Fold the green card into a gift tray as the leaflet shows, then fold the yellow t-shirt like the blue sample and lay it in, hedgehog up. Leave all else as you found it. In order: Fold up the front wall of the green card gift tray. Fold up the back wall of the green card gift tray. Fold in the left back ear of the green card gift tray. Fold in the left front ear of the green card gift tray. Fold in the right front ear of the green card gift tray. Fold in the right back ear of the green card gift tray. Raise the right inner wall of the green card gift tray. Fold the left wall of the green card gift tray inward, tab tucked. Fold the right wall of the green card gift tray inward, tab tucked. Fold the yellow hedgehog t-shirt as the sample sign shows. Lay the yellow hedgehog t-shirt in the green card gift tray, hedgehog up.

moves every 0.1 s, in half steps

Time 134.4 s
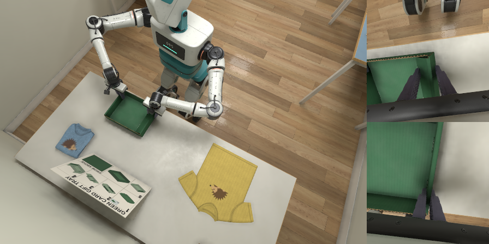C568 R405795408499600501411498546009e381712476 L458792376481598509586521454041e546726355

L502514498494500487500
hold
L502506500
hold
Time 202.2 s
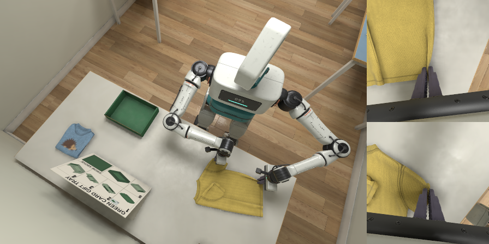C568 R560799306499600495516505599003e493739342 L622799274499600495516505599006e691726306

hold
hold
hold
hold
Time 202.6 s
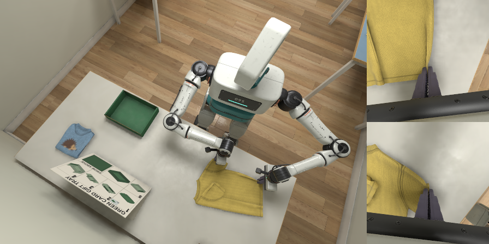C568 R560799306499600495516505599003e493739342 L622799274499600495516505599003e691726306

hold
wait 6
R501498510 L503500508502500500500
R502492518 L504496517504500499500
R503488521 L503492521504500499500
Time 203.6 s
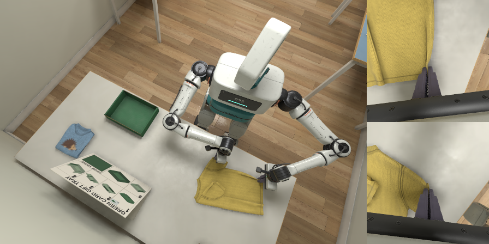C568 R560797308499600495516505599003e493739342 L622798276500600497516503599003e692726307

R504486519 L502490518504500499500
R502482514 L504490517510500499500
R501478510 L502490512514500498500
R499476506 L501490510516500498500
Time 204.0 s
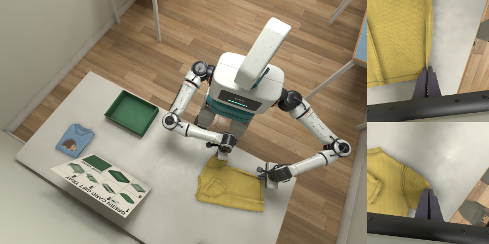C568 R561793311499600496516505599003e492737342 L623796279501600505516495599003e691725306

R500476504 L501490508514500498500
R502486502 L500492504510500499500
R502496502 L500496502
hold
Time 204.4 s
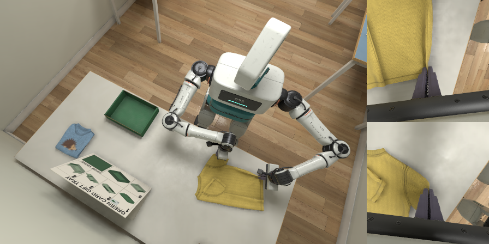C568 R561791312499600496516504599003e492736341 L623795280501599511516489598003e690725305

hold
hold
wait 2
R500486488 L500500498504500499500
R497472475 L499498496508500499500
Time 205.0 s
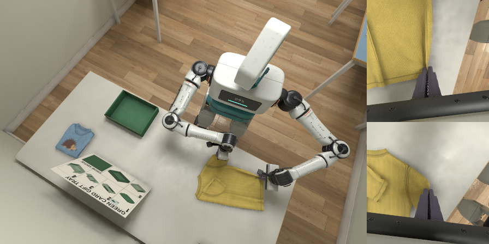C568 R561789310499600496516504599003e493735341 L623794280502599513515487598003e689725305

R496468471500498500500 L499496494508500499500
R497468473 L499494494508500499500
R497468473500498500500 L499494494508500497500
R496470469 L499496494510500497500
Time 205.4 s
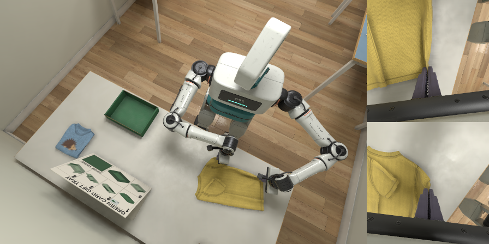C568 R560782304499600496514504599003e494731339 L623793278503598519515481597003e687725303

R495474463500498500500 L499498494510500499500
R493478457 L499498492510500499500
R493480457 L499496490510500497500
R494480455498498500500 L499496492510500497500
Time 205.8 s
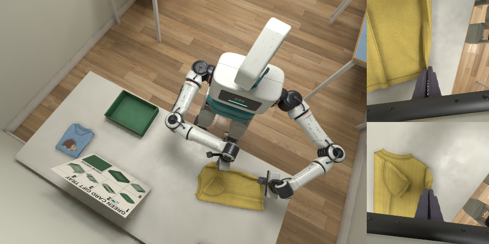C568 R558777295499600496513504599003e497727337 L622792276504596527515473595003e683726300

R494480455 L499498492510500499500
R494484455 L499498492510500499500
R494496453498498500500 L499498490510500497500
R494508451 L500500488510500497500
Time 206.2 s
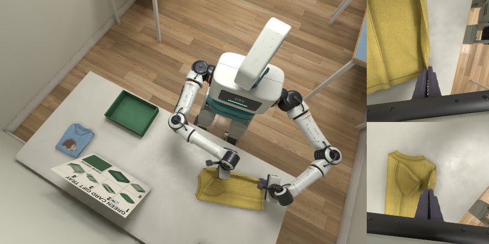C568 R557775284500600496512504599003e501723335 L622792274505594535514465593003e678726298

R492514451496498500500 L498500488512500498500
R492514451 L498500488512500498500
R492514453496498501500 L498500488510502497500
R494516453 L500500488510502497500
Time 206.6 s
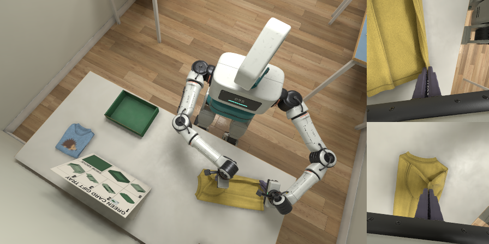C568 R555778274499600494510506599003e506723334 L622792272507590543514456589003e672727295

R495526457494500501500 L500500488512500498500e468492486
R495536461492500501500 L497502490510500499500e469492486
R495542463492498501500 L497504490510500499500e469496488
R496542465494498499500 L499506490510500497500e465496488
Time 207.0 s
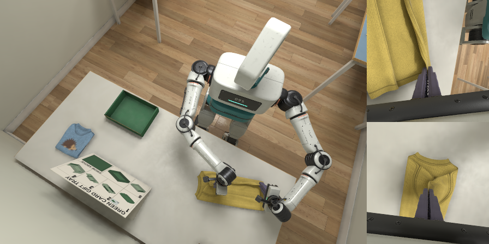C568 R554786265499599490510510599003e510725333 L621793269508586551514448585003e665726292

R496542465494498499500 L500504488510500497500e465494490
R496538467494498501500 L500502488508500499500
R497524479 L499502494
R499508492496500500500
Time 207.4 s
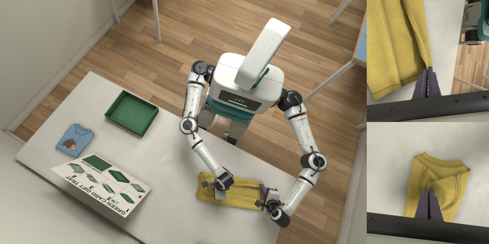C568 R554792260499599487509513599003e514728332 L621793267508583555513444582003e659726290

R500500500
hold
hold
R500500500500500500514 L500500500502500500515
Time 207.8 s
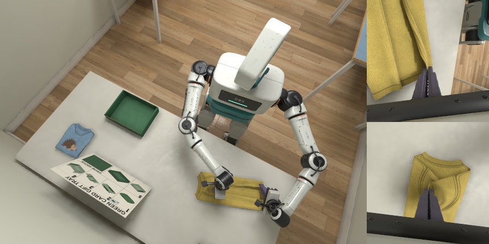C568 R553792260499599486509514599003e513728332 L621793268508583555513444582003e659726290

R500500498500500500511 L500500498502500500511
R500500498500500500525 L500500498500500500523e496492498
R500500498 L500500498
R500500498500500500525 L500498498500500500519
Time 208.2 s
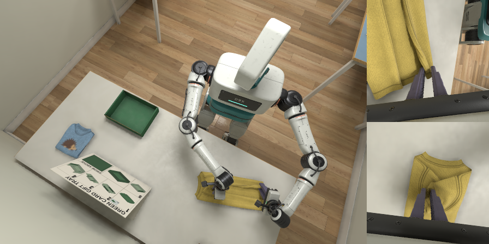C568 R553792259499599486509514599022e514728332 L621793267508583555513444582024e659725290

R501502494498500502500 L499498496498500500500
R499502490496500501500 L499500490496500500500
R496500481494500501500 L498502484488500500500
R495500473492500501500 L495502477479500503500
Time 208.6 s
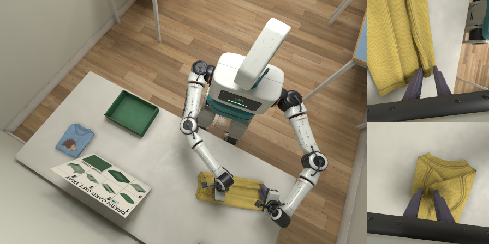C568 R553793256498598483509517598032e515728332 L621793264508586550513450585028e659724290

R498498468488500500500 L496502471475500505500
R496498465486500500500 L496502469473500505500
R496498465486500500500 L494500469473500505500
R498496466486498502505 L494498469473500505500
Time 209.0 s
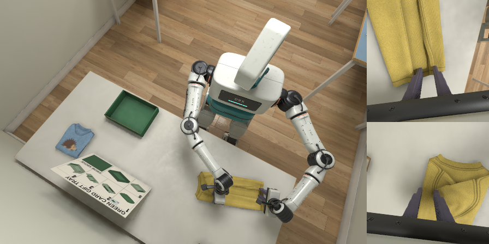C568 R552792249498596473509527596032e516728332 L619794258505595531515468594028e665721292

R496492469488496500500 L496492467475500505500
R493484473492492501508 L496486469477500503500
R490472485497482506500 L499482480484500502500
R490462501502472512505 L501478490492500503500
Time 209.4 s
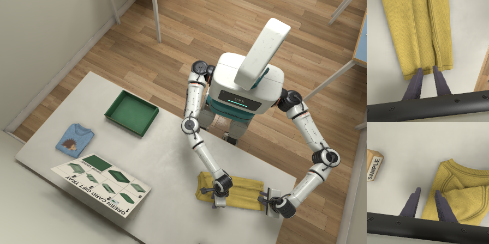C568 R551788244498595469498531595045e516726331 L619790252503598517516483597028e670719293

R487460508504468515500 L504474497494500501500
R487462508504468513503 L504472497494500501500
R486472512505468509500 L502472496494500501500
R490482517505466507504 L504474497494500501500
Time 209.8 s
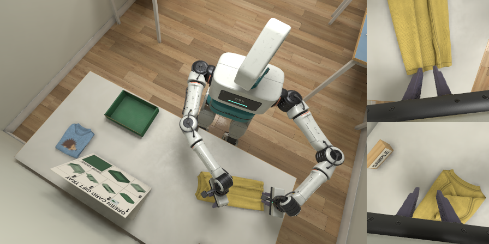C568 R548780247497596471472527592052e514721331 L620784251502599512516488598028e673717295

R489490521505466505500 L504474499494500501500
R489494521506466503503 L506474501494500501500
R489494521506466503500 L508476503
R491494521506466503504 L509476507496500500500
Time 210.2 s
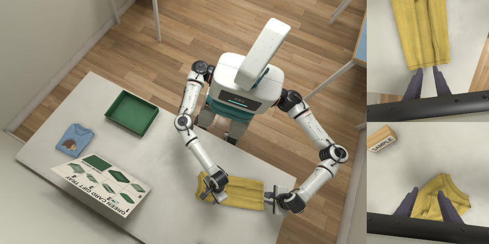C568 R546779252501597475448522582059e508721333 L621779252501600508516492598028e676714296

R491494521506464503500 L509478509494500499500
R489494523506464503503 L509476507494500501500
R489492523508466503500 L509476507496500501500
R489494523508466503504 L509476507496498501500
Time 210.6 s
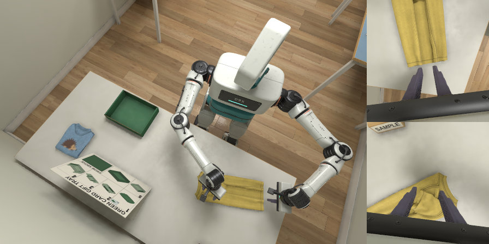C568 R544777256505598480427517566066e503720334 L623774254501600504516496599028e680713299

R489494523506466503500 L509476507496500501500
R487494523506466503503 L509476509496500500500
R487494521506466503500 L509476509496500500500
R489494521506466503504 L509476507496500501500e517488512
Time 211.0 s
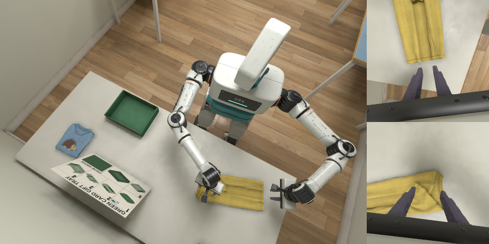C568 R541776261507599486412513545073e500720335 L625768255500600500516500599028e684711301

R489494523506466503500 L509476507494500501500e517488512
R489494523506466503503 L509478509494500499500e515488512
R489494523506466503500 L509478507496500500500e515492512
R487494521506468503500 L507478507496500501500
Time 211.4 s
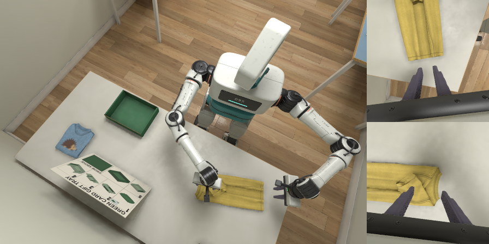C568 R538774266508599492403510521076e498719337 L627763257499600496516504599028e687709303

R492496513504480502500 L503484504
hold
R500500500
hold
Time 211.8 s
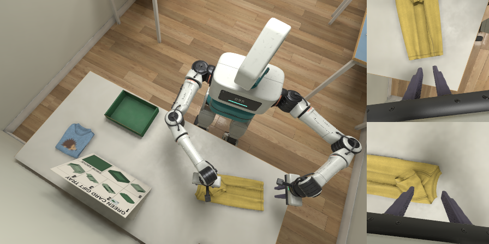C568 R538774267508600494402509515076e497718337 L628762257499600495516505599028e688708304

R500504500500500500504
R502524498502500498500
R502546498502500496500
R502556498504500497500
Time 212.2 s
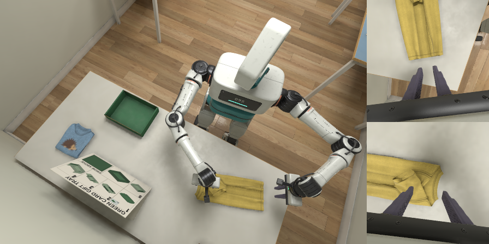C568 R538781267509599495402510515080e497721337 L628762257499600495516505599028e688708304

R502556498504500497500
R504558499502500496500
R502554498502500496500
R500542498502500498503
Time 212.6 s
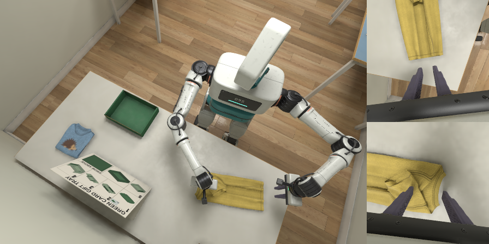C568 R539793267512599498402512516080e499727336 L628762257499600495516505599028e688708304

R502528498
R502522500
R500522500
R498514500500500500496
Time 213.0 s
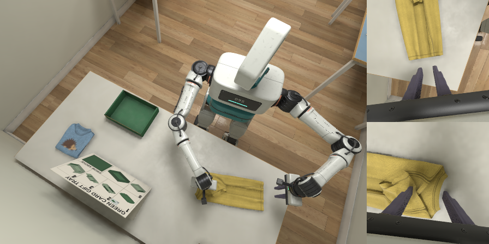C568 R539798267512599498402512516083e500730336 L628762257499600495516505599028e688708304

hold
hold
R498502500500500500488
hold
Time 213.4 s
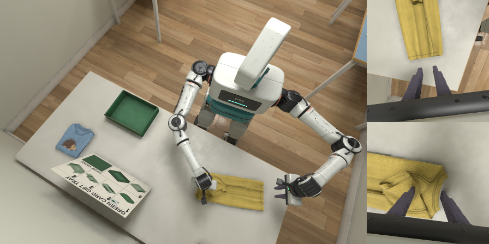C568 R539798267512599498402512516070e500730336 L628762257499600495516505599028e688708304

R500502500
R500502500500500500490
R500502500500500500490
hold
hold
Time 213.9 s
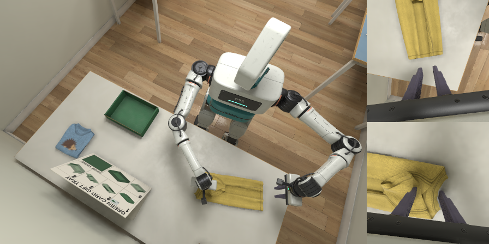C568 R539798267512599498402512516061e500730336 L628762257499600495516505599028e688708304

R500502500500500498493
hold
R500502500500500500500
R500504500500500500504
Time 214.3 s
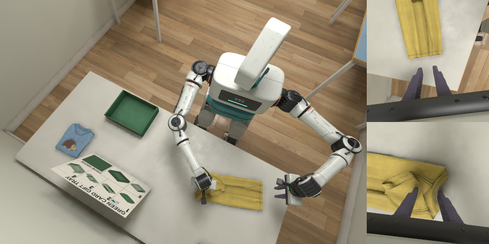C568 R539798267512599498402512516054e500730336 L628762257499600495516505599028e688708304

hold
hold
R500502500500500500492
hold
R498504500500500500490
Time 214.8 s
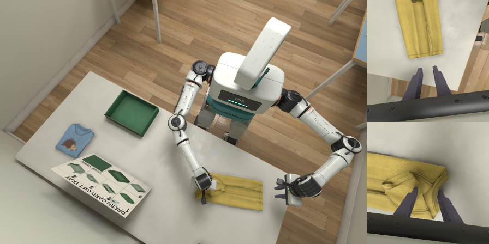C568 R539798267512599498402512516054e500730336 L628762257499600495516505599028e688708304

hold
R500502500500500500503
hold
R498502500500500500493
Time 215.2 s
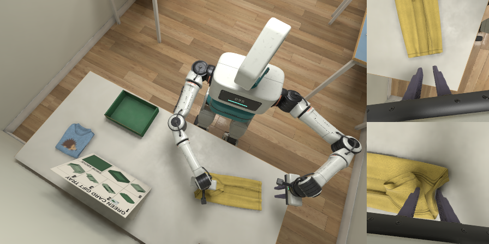C568 R539798267512599498402513516045e500730337 L628762257499600495516505599028e688708304

hold
R498504500500500500490
R500504500500500502490
hold
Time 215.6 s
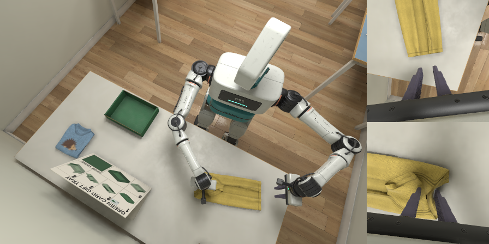C568 R539798267512599498402512516037e500730337 L628762257499600495516505599028e688708304

hold
R498502500500500500493
hold
R500504500
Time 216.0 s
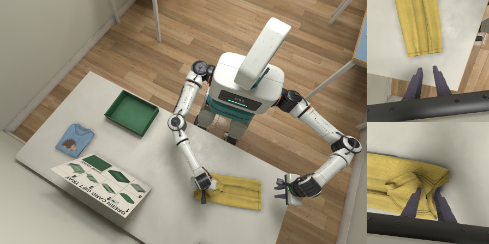C568 R539798266512599498402512516037e500730337 L628762257499600495516505599028e688708304

hold
hold
hold
R500504502502500500491
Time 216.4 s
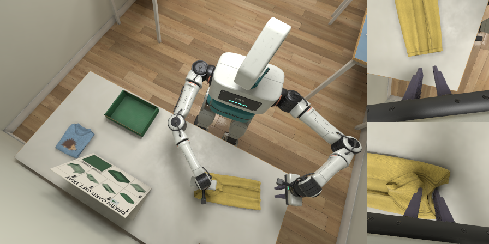C568 R539798266512599498402513516030e500730337 L628762257499600495516505599028e688708304

hold
hold
R498504500500500502500
R498504500500500502492
